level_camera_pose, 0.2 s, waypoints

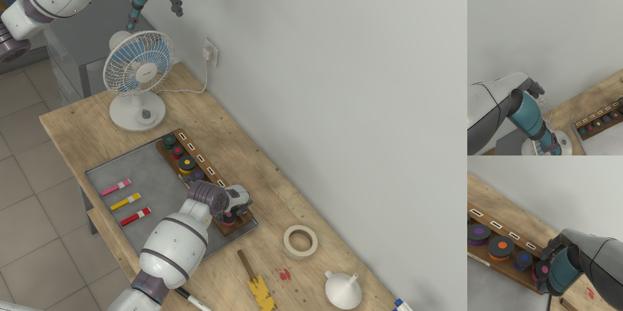R 139 1295 758, 1 100 0, 81 -1 59, 43, tips 21 24 153, 34 87 155, 9 88 154. L -116 789 1045, 0 100 0, -80 0 -60, 119, tips 21 14 152, 30 -130 154, 6 -130 154. Base. Camera 1371, 9 79 60, 99 -12 0
R535824439501600500581499559043t500500500i500500500m500500500 L471697511500600500420500440119t500500500i500500500m500500500 B500500500

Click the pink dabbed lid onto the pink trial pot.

R535824440501600500581499559028t501515498i499490498m500495499
